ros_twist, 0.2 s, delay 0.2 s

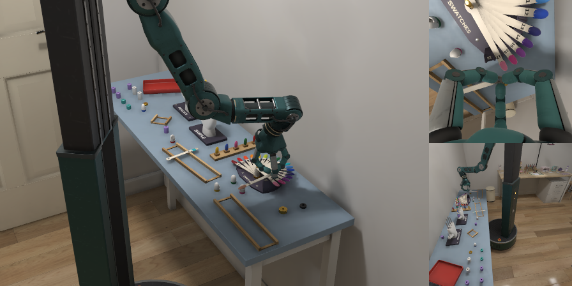R 415 139 863, 12 -4 -99, 94 -32 13, 11, tips 0 -14 137, 10 6 136, -13 8 137. Base. Camera 444 -1397 1870, -12 85 -50, 99 13 -1

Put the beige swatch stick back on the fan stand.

twist: {linear: {x: -0.055, y: 0.093, z: 0.001}, angular: {x: 0.06, y: -0.28, z: 1.63}}
gripper: {position: 0.009}
thumb: {thumb_x: 0.000, thumb_y: 0.000, thumb_z: 0.000}
index: {index_x: 0.000, index_y: 0.000, index_z: 0.000}
middle: {middle_x: 0.000, middle_y: 0.000, middle_z: 0.000}
cmd_vel: {linear: {x: 0.000, y: 0.000}, angular: {z: 0.00}}
